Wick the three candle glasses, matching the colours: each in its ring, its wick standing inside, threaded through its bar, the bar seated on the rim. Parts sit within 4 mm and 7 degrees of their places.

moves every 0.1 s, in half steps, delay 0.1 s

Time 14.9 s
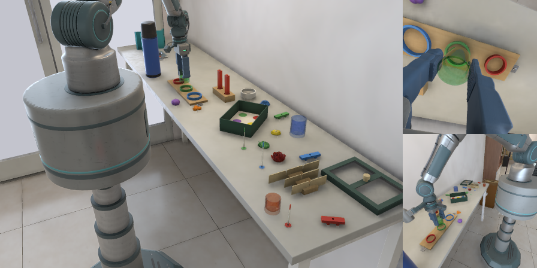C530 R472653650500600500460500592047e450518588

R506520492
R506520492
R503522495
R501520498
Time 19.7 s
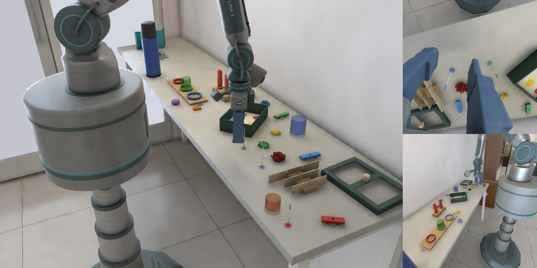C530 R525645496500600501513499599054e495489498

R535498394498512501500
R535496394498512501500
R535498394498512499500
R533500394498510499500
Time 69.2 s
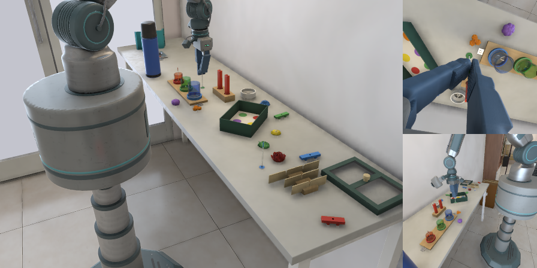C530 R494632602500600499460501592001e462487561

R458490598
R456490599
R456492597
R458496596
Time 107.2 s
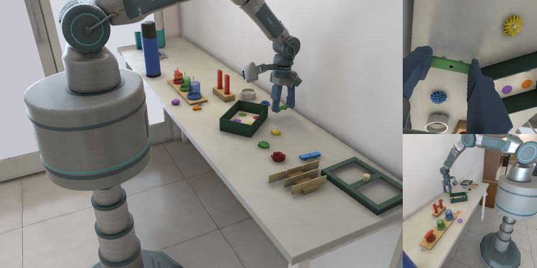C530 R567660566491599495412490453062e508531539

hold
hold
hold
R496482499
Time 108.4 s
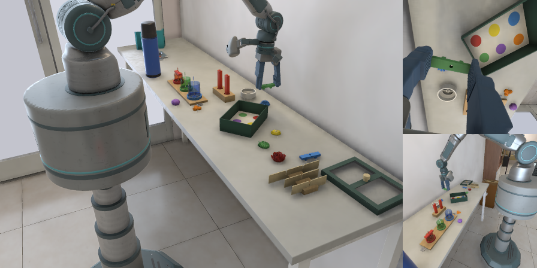C530 R549641582490599497402490481062e496511547

R427480564502538501500
R427482564502538501500
R427482564502540499500
R427484562502538499500
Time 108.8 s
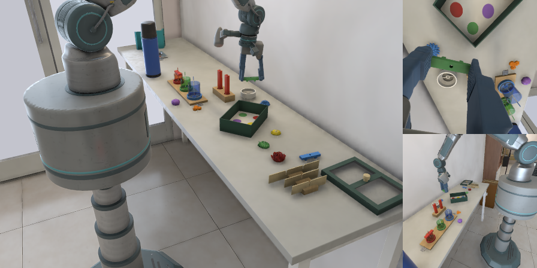C530 R534637596490600500401490509062e487505553

R427484562502538501500
R427484562501538502500
R428484561501538502500
R427484564502538499500
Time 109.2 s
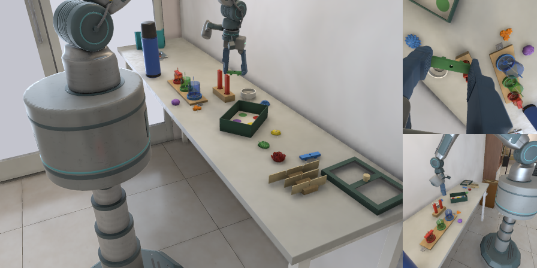C530 R518635609490599503407490537062e478501560

R427484564502538499500
R427484562502538499500
R428484561502540501500
R429482563502540501500
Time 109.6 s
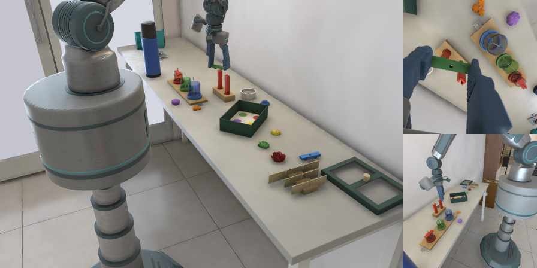C530 R503632623492600506422490561062e469498566

R427484562500538500500
R427486562500538500500
R427490564502538499500
R429496563502536501500
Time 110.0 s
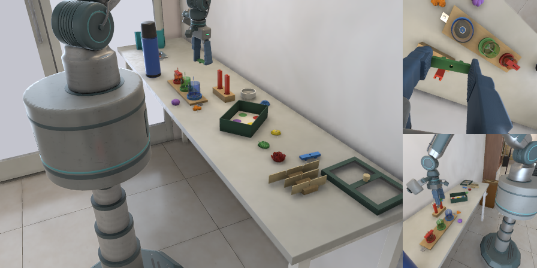C530 R488630637494600508442491581062e459497572

R428504561502532501500
R433516555502526499500
R442528549502518499500
R461536530
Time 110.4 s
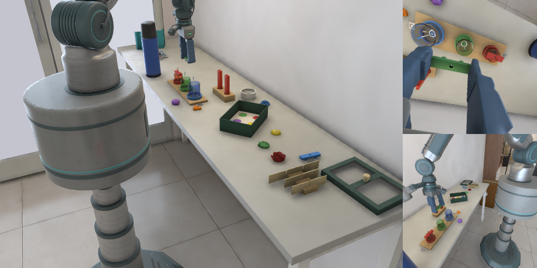C530 R474633649496600509459490591062e451502579

R481532514
R494518502
R497504497500502500500
R499496496
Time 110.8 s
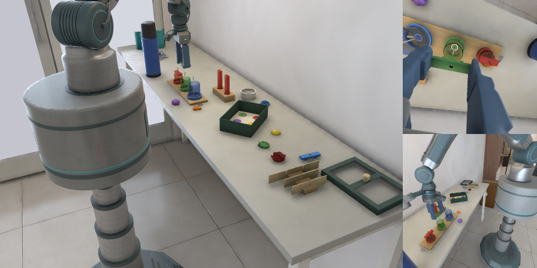C530 R472638651496599509460490591062e450505582

hold
hold
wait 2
R501496496
hold
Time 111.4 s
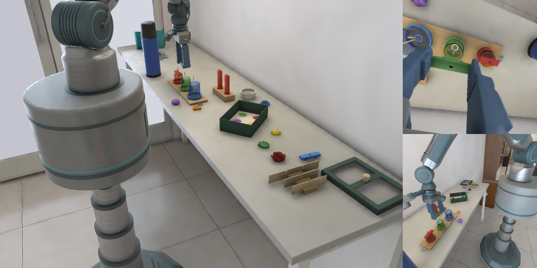C530 R472638651496600509460490591062e450505582

hold
hold
R497512497
R496526495
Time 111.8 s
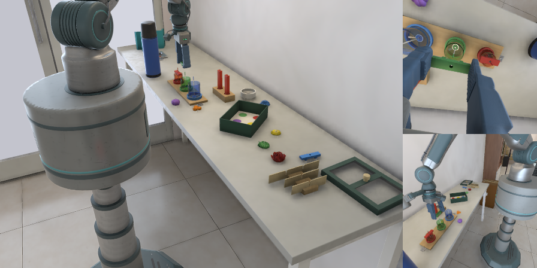C530 R472639651496600509460490591062e450506582

R498534494
R499532496
R499530496
R498526499
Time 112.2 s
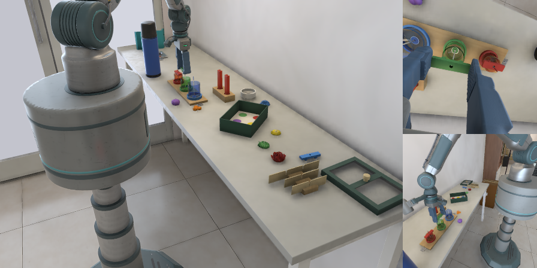C530 R472647650496600509460490591062e451511585

R498526499
R498524499
R499524498
R499520498
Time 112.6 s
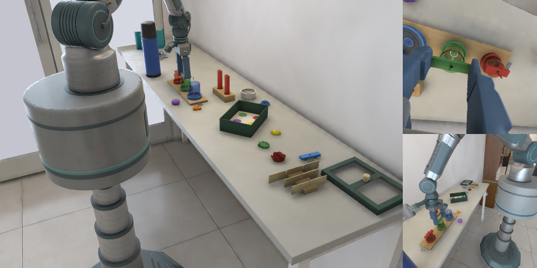C530 R472653651496600509460490591062e452515586

R499510498
hold
hold
R499500496500500500510
R499500496500500500508
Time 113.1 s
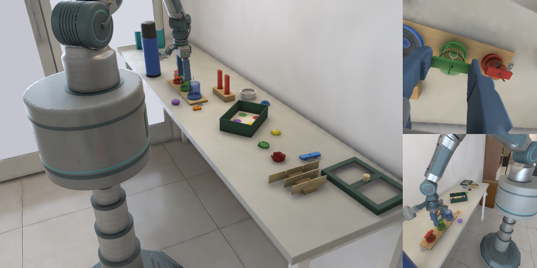C530 R472654651496600509461490591062e452516587

hold
hold
R498490499
R496478501
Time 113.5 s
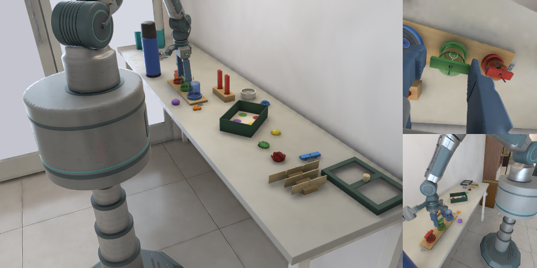C530 R472654651496600509461490591070e452516587

R496458501
R498436499
R507426488500498500509
R517432468500496500500
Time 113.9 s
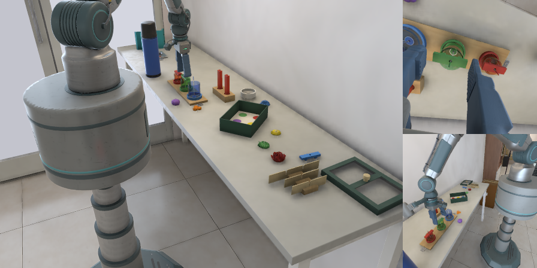C530 R472645651496600509460490591070e451508583

R531450445500494500500
R546466424500488500500
R557480410500482500500
R561492403500478500500
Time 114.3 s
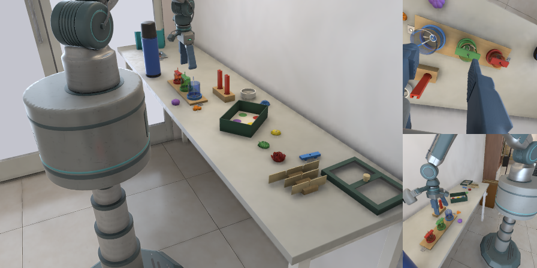C530 R478636641496599509456490589079e454500577

R561502403498474501500
R561506403498472501500
R561508403500472500500
R560510401500472500500
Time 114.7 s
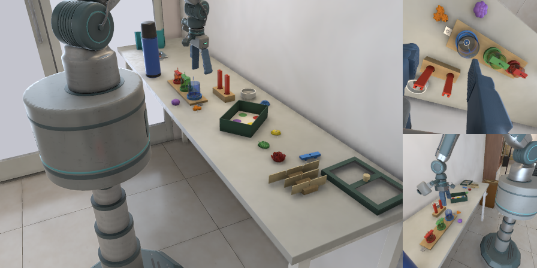C530 R493636619493599509438489578079e466494565

R560510401498470501500
R560510401498470499500
R561510403498472499500
R558510401498472501500
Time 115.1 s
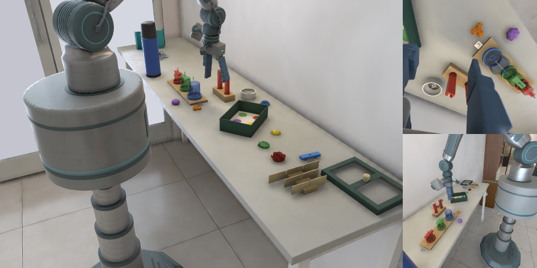C530 R506639599492599507423489563079e476494555

R560510401500472500500
R560510401500472500500
R561510403498472499500
R561510403498472499500
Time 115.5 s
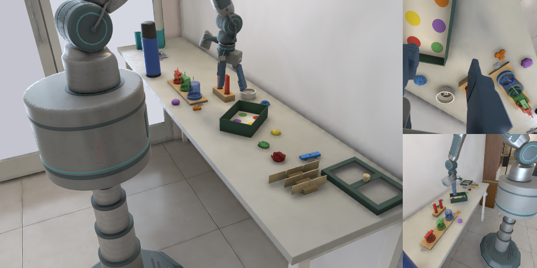C530 R520642578490599506412488546079e487496544

R561510403499470498500
R560510401500470500500
R560510401498472501500
R561508403498472499500
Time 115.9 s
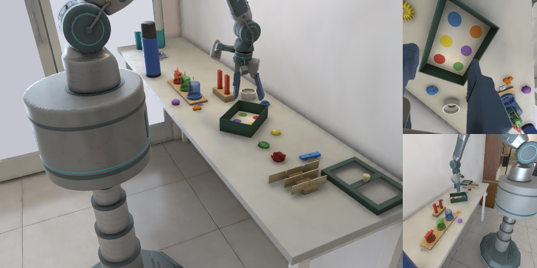C530 R533644558489599504404488525079e495499533

R561510403498472499500
R561510403498472499500
R561510403498472499500
R559510403498472499500
